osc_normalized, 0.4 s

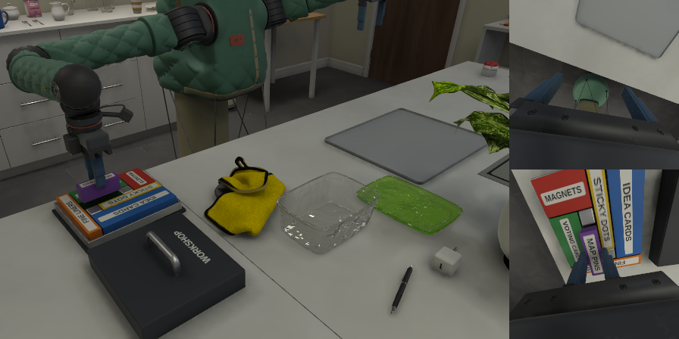R 543 -876 98, 0 0 -100, 100 -8 0, 26. L 634 97 306, 0 0 -100, 0 -100 0, 110. Base. Camera 1334 -1222 573, -59 64 -50, 73 68 0

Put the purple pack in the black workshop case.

[0.000, -0.005, -0.125, 0.000, 0.000, 0.000, 0.98, 0.000, 0.000, 0.000, 0.000, 0.000, 0.000, -1.00, 0.000, 0.000, 0.000]
